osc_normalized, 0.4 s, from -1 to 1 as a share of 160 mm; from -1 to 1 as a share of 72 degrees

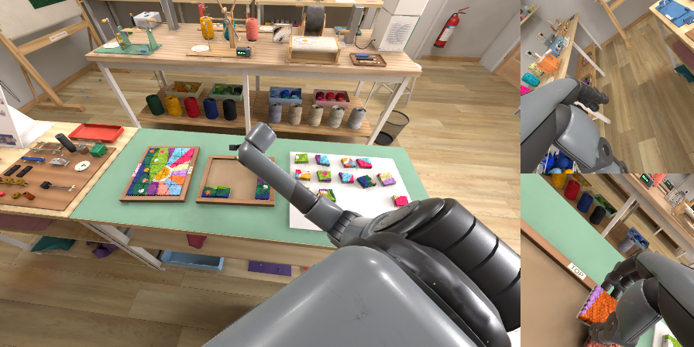R 598 -309 61, -1 0 -100, 88 -47 -1, 45, tips 17 15 124, 26 78 125, 6 76 125, -14 43 57. L 484 477 308, 0 1 -100, -39 -92 -1, 96, tips 17 13 122, 29 -106 123, 6 -107 125, -18 -107 121. Base. Head -31 50. Camera 116 -39 632, 54 -33 -77, -52 -85 0

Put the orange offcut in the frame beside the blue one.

[0.067, 0.055, -0.017, 0.000, 0.000, 0.000, 0.36, 0.000, 0.000, 0.000, 0.000, 0.000, 0.000, 0.000, 0.000, 0.000, 0.000, 0.000, 0.000, 0.000, 0.000, 0.000, 0.000, 0.000, 0.000, -1.00, 0.000, 0.000, 0.000, 0.000, 0.000, 0.000, 0.000, 0.000, 0.000, 0.000, 0.000, 0.000, 0.000, 0.000, 0.000, 0.000, 0.000]
